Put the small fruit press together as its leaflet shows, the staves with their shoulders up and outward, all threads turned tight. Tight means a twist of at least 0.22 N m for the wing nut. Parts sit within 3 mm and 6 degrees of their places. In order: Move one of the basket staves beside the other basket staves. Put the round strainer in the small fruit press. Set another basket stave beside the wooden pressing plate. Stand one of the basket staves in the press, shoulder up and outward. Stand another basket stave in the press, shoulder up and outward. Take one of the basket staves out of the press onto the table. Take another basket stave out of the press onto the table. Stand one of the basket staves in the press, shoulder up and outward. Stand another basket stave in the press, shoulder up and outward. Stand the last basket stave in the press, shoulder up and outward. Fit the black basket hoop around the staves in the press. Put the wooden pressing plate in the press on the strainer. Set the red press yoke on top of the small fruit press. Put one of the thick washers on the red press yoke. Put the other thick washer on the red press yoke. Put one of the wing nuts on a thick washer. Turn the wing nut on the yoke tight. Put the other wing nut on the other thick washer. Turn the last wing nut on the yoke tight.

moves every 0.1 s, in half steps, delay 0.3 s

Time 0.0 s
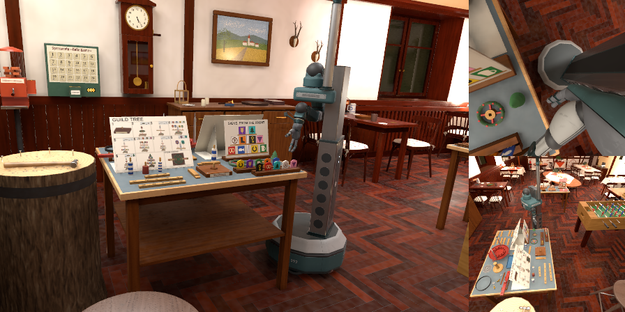C515 R590607759449554433536584540096t515488623i521606624m504606625e656571854

hold
B500500501
B500500504
B499500509
B499500514
B499500518
B499500522
R500500500 B498500527
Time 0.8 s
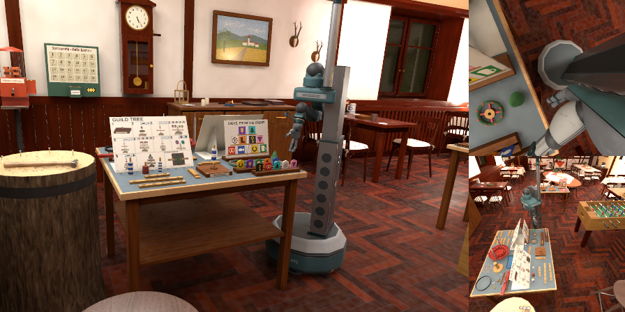C515 R591607758451554432535584541096t515488623i521606624m504606625e655571855

B497500531
B497500535
B498500539
B497500543
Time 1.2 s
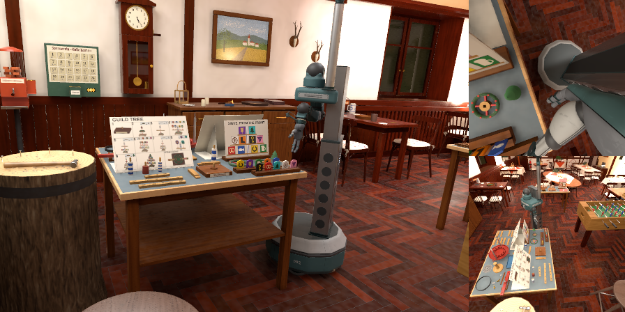C515 R595607754456554429532584543096t515488623i521606624m504606625e652571855

R500500500 B497500546
B496500550
B496500554
B496500558
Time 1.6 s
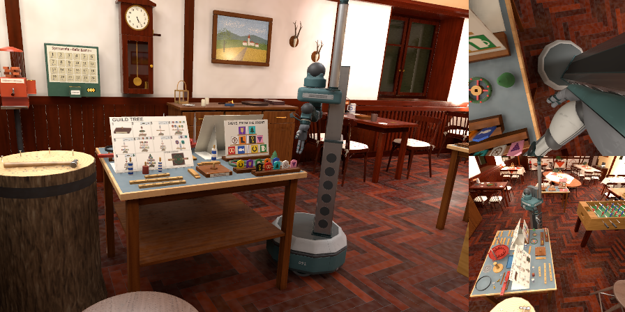C515 R604607748464554424527584547096t515488623i521606624m504606625e648571855

B496500561
B495500564
B495500567
B495500570
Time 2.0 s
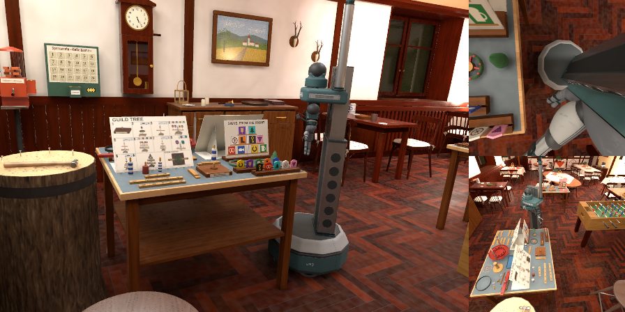C515 R616607741478554419519584551096t515488623i521606624m504606625e642571854

B495500572
B495500575
B495500577
B494499580
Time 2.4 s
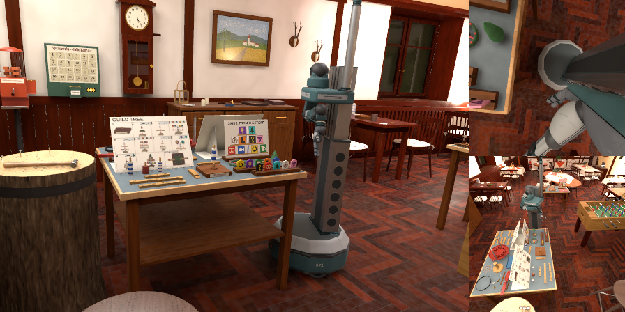C515 R633607736494554416508584554096t515488623i521606624m504606625e635571851

B494499581
B494499582
B494499583
B494499585
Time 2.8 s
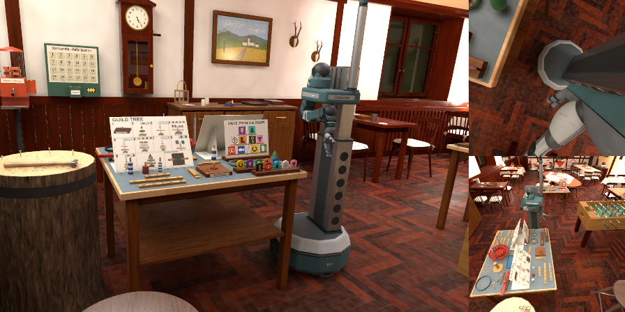C515 R653607734514554417495584554096t515488623i521606624m504606625e628571847

R503500501 B494499587
B494499587
B494499588
B494499588
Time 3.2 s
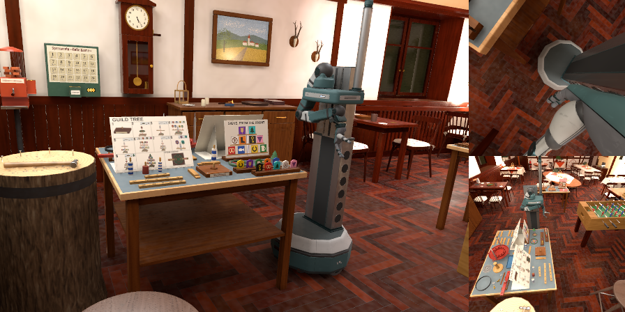C515 R674607738535554423482584551096t515488623i521606624m504606625e622571840

B494499589
B494499588
B494499587
B494499586
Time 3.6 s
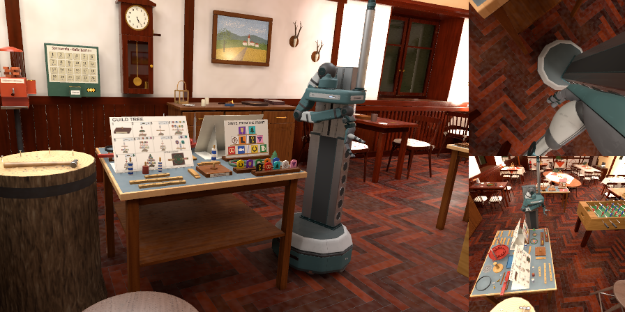C515 R695607747554554435469584545096t515488623i521606624m504606625e618571832

B494499586
B494499585
B494499584
B494499582
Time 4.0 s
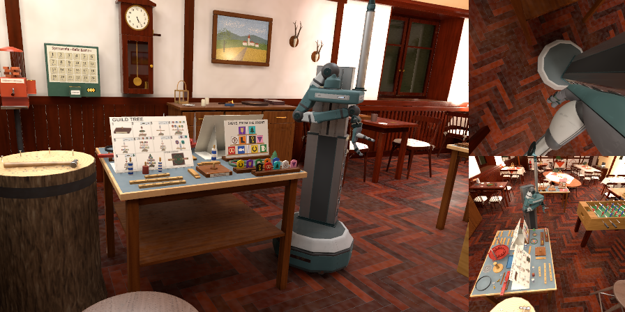C515 R713607762569554451459584535096t515488623i521606624m504606625e616571823

B494499581
B495499579
B495499576
B495499574
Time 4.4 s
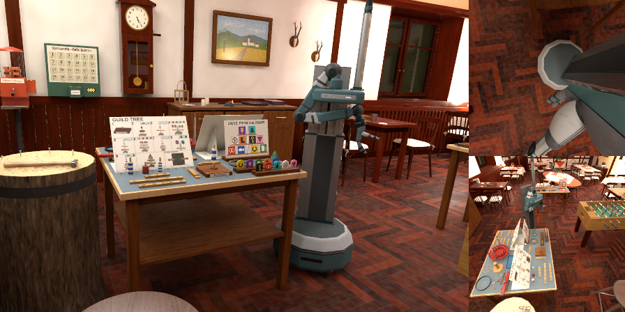C515 R726607779579554470451584524096t515488623i521606624m504606625e616571815

B495499572
R500500500 B496499569
B496499566
B496499564
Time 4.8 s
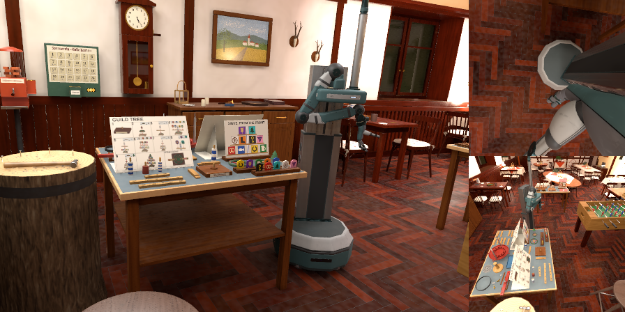C515 R733607798583554489447584512096t515488623i521606624m504606625e618571807

B496499561
B496499557
B497499554
B497499550
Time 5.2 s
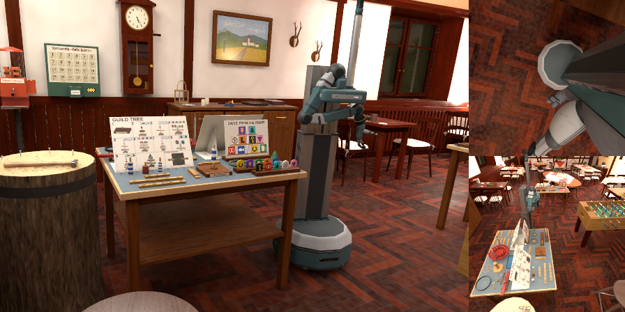C515 R736607814584554506446584501096t515488623i521606624m504606625e621571801

B497499547
B497499543
B498499539
R499500498 B498499534
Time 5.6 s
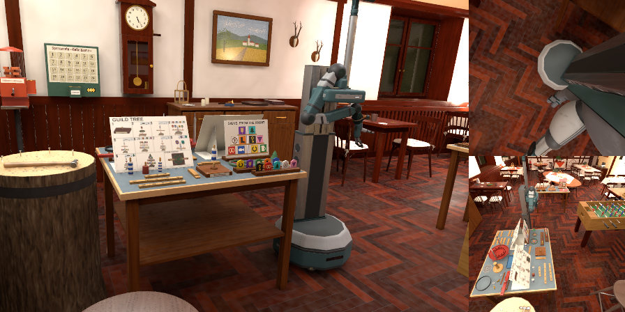C515 R736607828582554519446584493096t515488623i521606624m504606625e625571797

B498499531
B498499527
B499499522
B499499517
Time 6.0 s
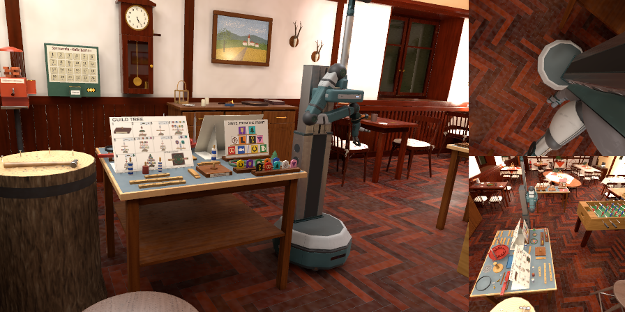C515 R734607837579554528448584487096t515488623i521606624m504606625e627571794

B500499514
B500499509
B500499505
B503499502
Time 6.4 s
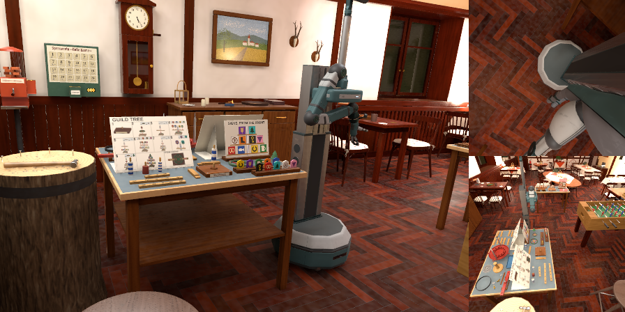C515 R733607842578554533448584483096t515488623i521606624m504606625e629571793

B511499500
B522499502
R503500496 B534500506
B544500510
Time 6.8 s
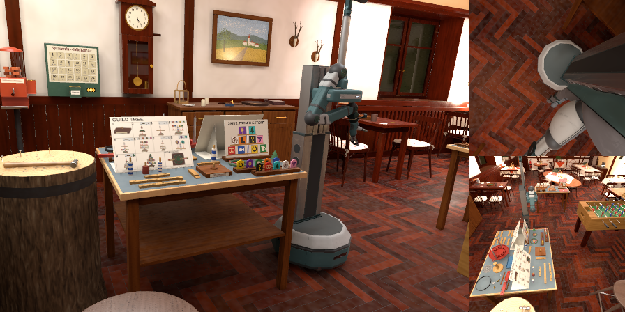C515 R733607843577554533449584483096t515488623i521606624m504606625e630571792

B552501510
B558501510
B563502508
B566502506
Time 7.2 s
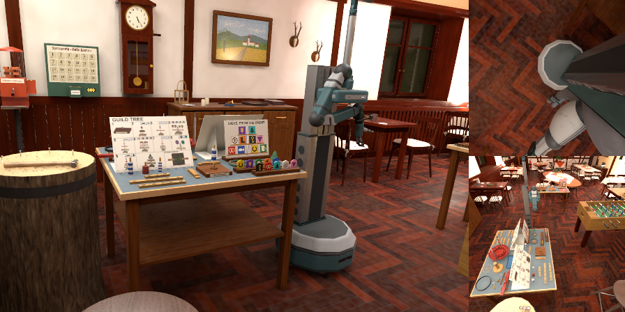C515 R742607828578554532448584484096t515488623i521606624m504606625e639571777

B567502505
B566502503
B564502502
B558502500
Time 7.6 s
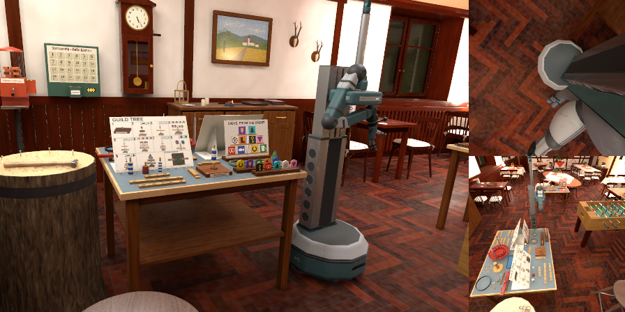C515 R757607806577554533449584483096t515488623i521606624m504606625e655571754

B551502499
B542502498
B533502497
B522501496
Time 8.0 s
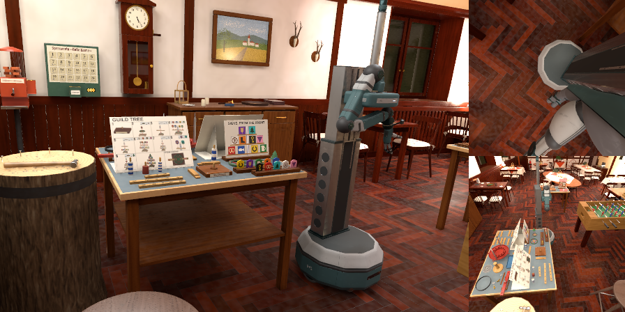C515 R772607784577554534449584483096t515488623i521606624m504606625e669571732

B511501496
B504501496
B504501493
B508501486
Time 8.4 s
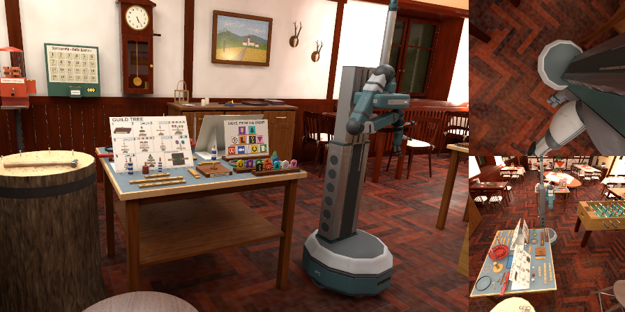C515 R779607774577554534449584483096t515488623i521606624m504606625e675571724

B513501478
R501500497 B517501470
B521501463
B525500456
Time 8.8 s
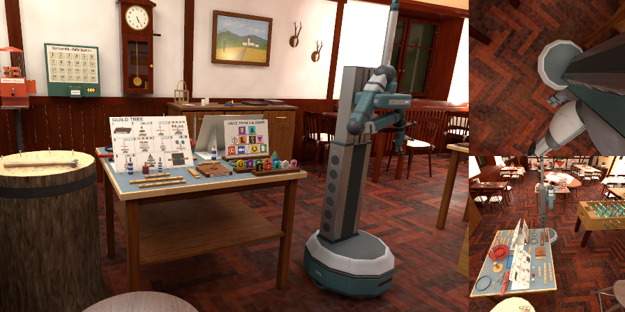C515 R781607770578554531448584484096t515488623i521606624m504606625e676571722

B529500448
R501500497 B533499441
B536499435
B539498430
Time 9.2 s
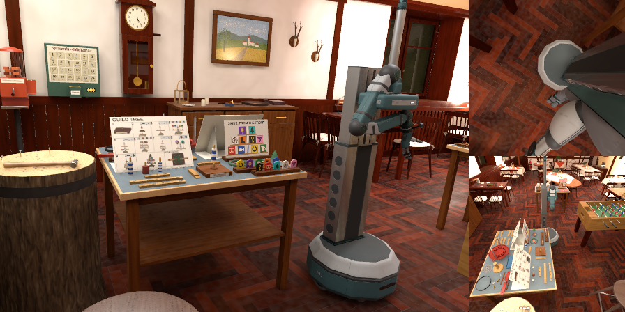C515 R787607754581554523447584490096t515488623i521606624m504606625e677571717

B541498425
B544497421
B547496417
B549496415
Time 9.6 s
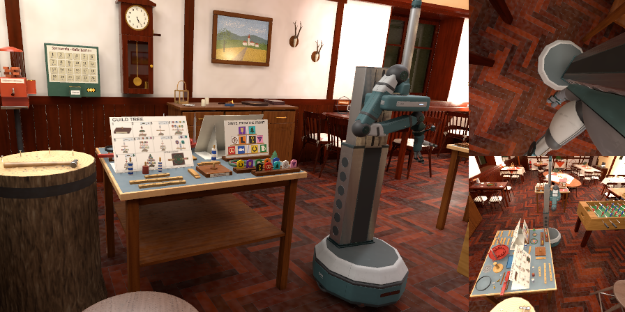C515 R793607725584554508446584499096t515488623i521606624m504606625e678571708

B550495414
B551495413
B553495412
B552495413
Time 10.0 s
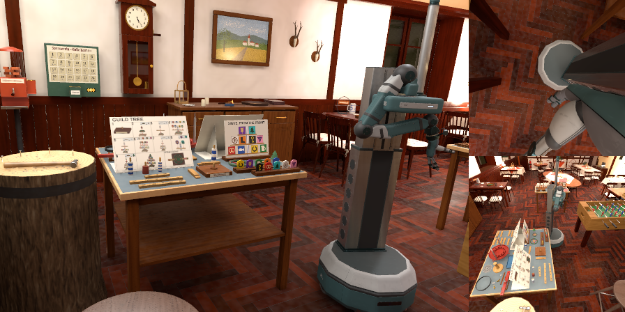C515 R793607688583554489447584512096t515488623i521606624m504606625e677571698

B553494412
B553495415
B553495417
B551495418
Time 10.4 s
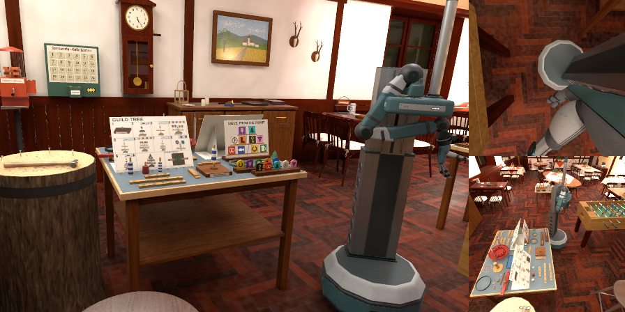C515 R782607647578554467452584525096t515488623i521606624m504606625e673571687

B550495420
B548495424
B546496428
B544496432
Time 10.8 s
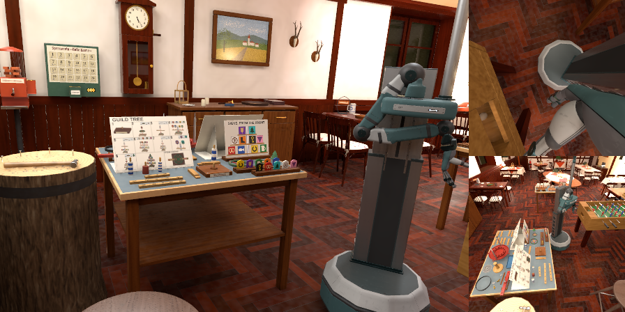C515 R762607611567554449460584536096t515488623i521606624m504606625e667571677

B541496435
B539496439
B536497445
B532497451
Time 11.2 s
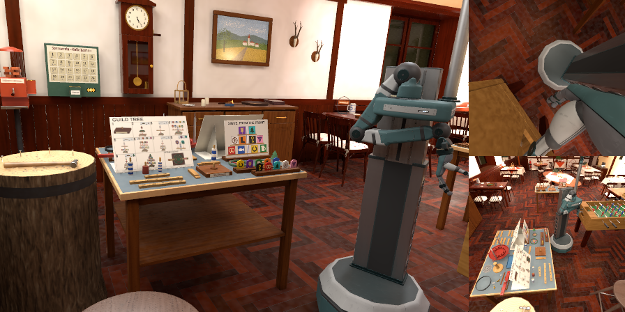C515 R737607585554554435469584544096t515488623i521606624m504606625e659571671

B528497456
B525498463
B521498472
B517498476
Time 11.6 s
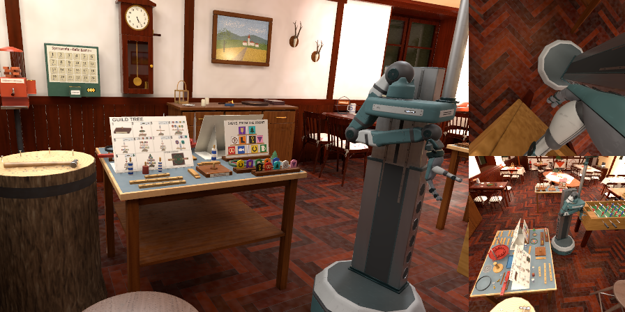C515 R715607569542554427477584549096t515488623i521606624m504606625e653571667

B513498482
R503500501 B509499488
B505499494
B504499497
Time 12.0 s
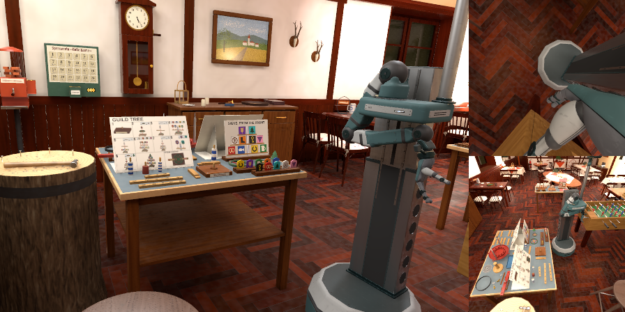C515 R701607561535554423482584551096t515488623i521606624m504606625e649571665

B511499498
B518499499
R495500498 B516499505
hold
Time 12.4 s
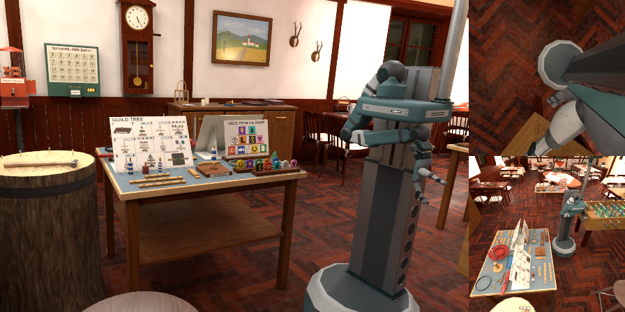C515 R698607560533554423483584551096t515488623i521606624m504606625e647571663

hold
hold
hold
hold
